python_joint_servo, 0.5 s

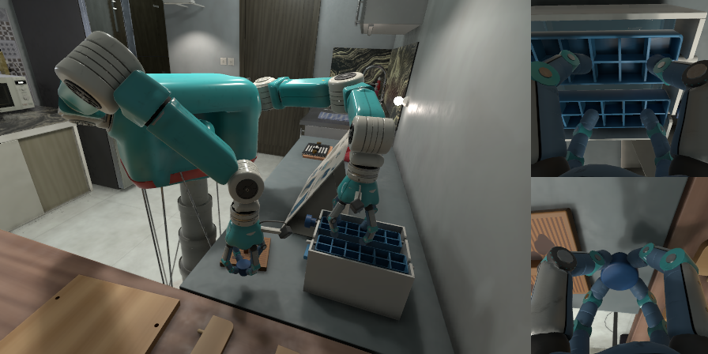R joints 111 22 -122 87 -58 46 -23, 455 -53 64, 0 1 -100, 0 -100 -1, 27, tips 0 -19 121, 19 0 121, 0 22 122, -22 0 122. L joints 95 35 -90 64 -75 81 -55, 569 149 159, -1 0 -100, -18 -98 1, 67, tips 0 40 123, 41 0 123, 0 -40 123, -40 0 123. Torso joints 453. Base. Camera 856 -293 504, -74 53 -42, 57 82 4
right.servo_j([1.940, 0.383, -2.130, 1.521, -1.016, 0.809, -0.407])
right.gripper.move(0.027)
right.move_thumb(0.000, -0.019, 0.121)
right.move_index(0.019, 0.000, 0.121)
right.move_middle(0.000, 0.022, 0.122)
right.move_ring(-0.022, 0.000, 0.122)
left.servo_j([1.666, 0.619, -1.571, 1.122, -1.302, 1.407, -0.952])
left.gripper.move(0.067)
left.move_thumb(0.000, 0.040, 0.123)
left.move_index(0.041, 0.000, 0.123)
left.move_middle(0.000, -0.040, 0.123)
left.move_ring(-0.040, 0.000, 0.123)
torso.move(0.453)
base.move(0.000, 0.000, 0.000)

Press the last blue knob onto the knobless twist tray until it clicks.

right.servo_j([1.935, 0.407, -2.121, 1.538, -1.022, 0.783, -0.413])
right.gripper.move(0.013)
right.move_thumb(0.000, -0.004, 0.113)
right.move_index(-0.003, 0.000, 0.108)
right.move_middle(0.000, -0.002, 0.108)
right.move_ring(0.004, 0.000, 0.107)
left.servo_j([1.666, 0.618, -1.571, 1.121, -1.302, 1.407, -0.952])
left.gripper.move(0.068)
left.move_thumb(0.000, 0.041, 0.123)
left.move_index(0.040, 0.000, 0.123)
left.move_middle(0.000, -0.041, 0.123)
left.move_ring(-0.041, 0.000, 0.123)
